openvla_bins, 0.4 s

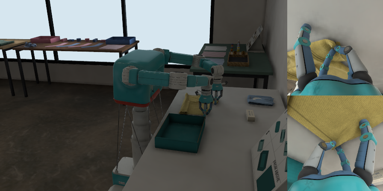R 392 109 1830, 5 93 35, 96 5 -26, 0, tips 0 -5 123, 75 0 122, 0 8 125, -75 0 122. L 509 29 2030, 4 93 36, 96 6 -27, 0, tips 0 6 123, 75 0 122, 0 -6 123, -80 0 120. Base. Camera 781, -4 -93 -35

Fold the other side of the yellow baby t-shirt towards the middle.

126 121 126 128 128 128 0 128 128 128 128 128 128 128 128 128 128 128 128 125 115 125 128 128 128 0 128 128 128 128 128 128 128 128 128 128 128 128 128 128 128
